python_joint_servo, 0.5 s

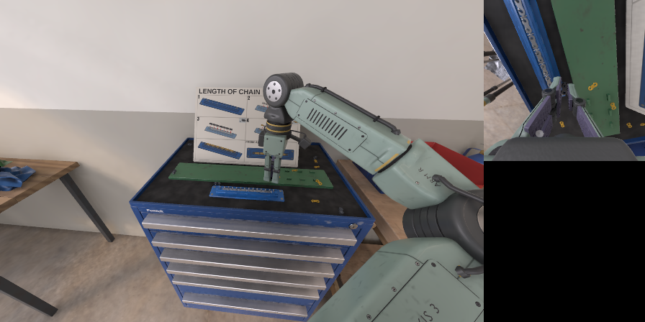R joints 67 110 -64 102 117 -109 -26, 646 -85 56, 1 0 -100, 94 -35 1, 9. Torso joints 570. Base. Head 1 32. Camera 245 2 361, 84 2 -54, 2 -100 0
arm.servo_j([1.178, 1.923, -1.113, 1.785, 2.034, -1.905, -0.447])
arm.gripper.move(0.009)
torso.move(0.570)
base.move(0.000, 0.000, 0.000)
head.move(0.019, 0.565)

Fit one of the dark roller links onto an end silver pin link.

arm.servo_j([1.237, 1.905, -1.075, 1.890, 2.066, -1.901, -0.674])
arm.gripper.move(0.000)
